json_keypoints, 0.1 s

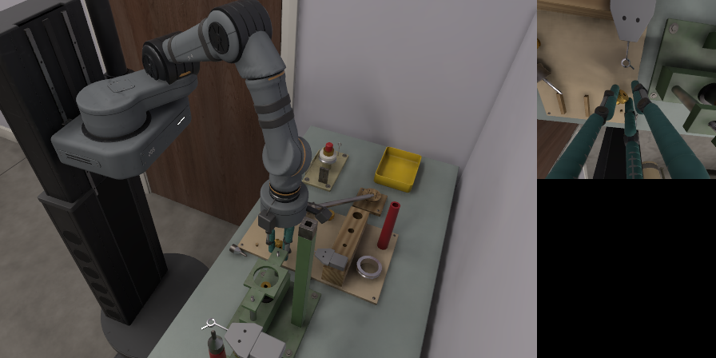R 474 -22 34, -2 2 -100, 70 -71 -3, 28. Base. Camera 654 -574 805, -26 68 -68, 93 36 0
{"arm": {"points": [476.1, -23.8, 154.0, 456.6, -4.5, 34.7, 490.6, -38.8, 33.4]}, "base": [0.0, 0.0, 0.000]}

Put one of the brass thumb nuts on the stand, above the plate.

{"arm": {"points": [475.9, -28.3, 177.9, 459.2, -9.9, 58.9, 488.7, -35.2, 57.2]}, "base": [0.0, -0.1, 0.000]}
